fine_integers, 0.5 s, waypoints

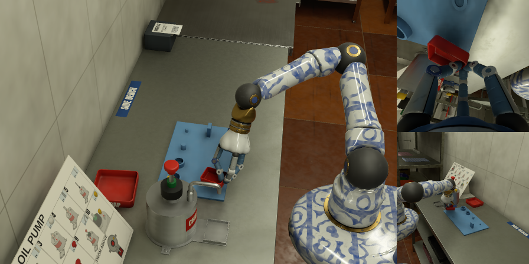R 429 -27 66, 16 43 -89, -95 33 -1, 1, tips 0 -10 146, 6 4 146, -6 4 145. Base. Camera 374 1039 1159, 10 -75 -65, -99 -15 2
42900,-2717,6567,-15813,22165,3804,88,0,-995,14604,617,441,14554,-635,450,14513,0,0,0

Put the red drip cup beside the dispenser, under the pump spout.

39607,5907,10793,-8633,25366,1715,0,0,-93,14070,-382,-259,13855,264,-150,13913,-5,7,-4
